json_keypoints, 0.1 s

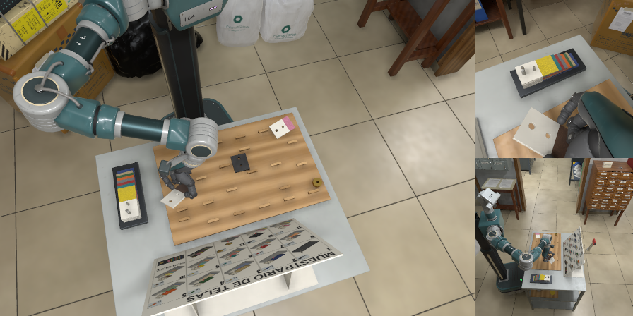R 491 -276 118, 50 -18 -85, -82 -40 -40, 28, tips 16 18 107, 16 77 108, 6 45 63, -10 42 56, -22 41 51. Base. Camera 799 -317 946, -35 25 -90, 53 85 3
{"arm": {"points": [431.3, -253.7, 219.7, 511.0, -266.1, 127.8, 471.8, -285.0, 108.6], "thumb": [16.5, 18.4, 107.0], "index": [15.9, 77.3, 107.8], "middle": [6.4, 44.6, 62.6], "ring": [-10.1, 42.4, 56.2], "little": [-21.7, 41.5, 51.3]}, "base": [0.0, 0.0, 0.000]}

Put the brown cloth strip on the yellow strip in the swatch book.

{"arm": {"points": [413.6, -286.1, 221.1, 481.5, -300.5, 122.0, 457.1, -319.7, 113.2], "thumb": [16.4, 29.2, 103.9], "index": [17.9, 65.4, 103.8], "middle": [6.4, 44.7, 62.6], "ring": [-10.1, 43.4, 55.2], "little": [-21.4, 41.5, 51.1]}, "base": [0.0, 0.1, 0.000]}
